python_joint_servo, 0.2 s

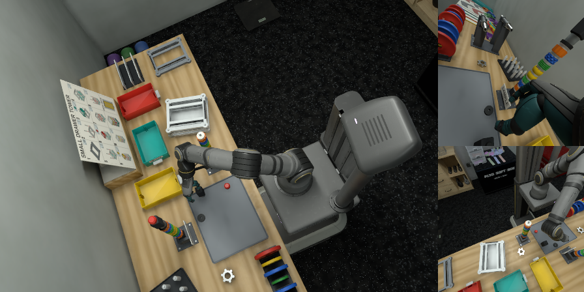R joints -3 34 -42 105 66 71 -113, 445 -106 927, -12 11 -99, 70 72 -1, 28, tips 13 11 104, 12 68 106, 6 36 62. Torso joints 556. Base. Camera 290 330 2268, -1 -40 -92, -91 38 -16
arm.servo_j([-0.056, 0.599, -0.734, 1.829, 1.147, 1.246, -1.975])
arm.gripper.move(0.028)
arm.move_thumb(0.013, 0.011, 0.104)
arm.move_index(0.012, 0.068, 0.106)
arm.move_middle(0.006, 0.036, 0.062)
torso.move(0.556)
base.move(0.000, 0.000, 0.000)

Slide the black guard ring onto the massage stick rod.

arm.servo_j([-0.025, 0.827, -0.621, 1.653, 1.190, 1.296, -2.086])
arm.gripper.move(0.029)
arm.move_middle(0.006, 0.037, 0.062)
